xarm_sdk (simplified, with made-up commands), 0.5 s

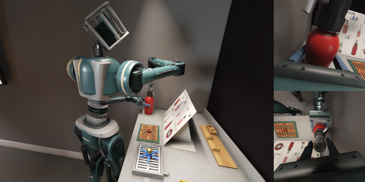R 482 -125 277, 0 0 -100, 82 57 0, 44. L 486 -129 99, 36 -92 -18, -93 -36 0, 83. Base. Camera -500 -574 573, 81 49 -31, 52 -85 4
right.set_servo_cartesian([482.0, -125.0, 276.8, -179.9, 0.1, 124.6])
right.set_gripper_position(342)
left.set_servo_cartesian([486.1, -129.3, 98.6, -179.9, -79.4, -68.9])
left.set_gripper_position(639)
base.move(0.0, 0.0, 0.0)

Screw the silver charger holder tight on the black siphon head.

right.set_servo_cartesian([482.0, -125.4, 276.9, -179.6, 0.1, 186.1])
left.set_servo_cartesian([485.7, -129.1, 98.7, -179.0, -79.6, -69.8])
left.set_gripper_position(562)
base.move(-0.1, 0.0, 0.0)
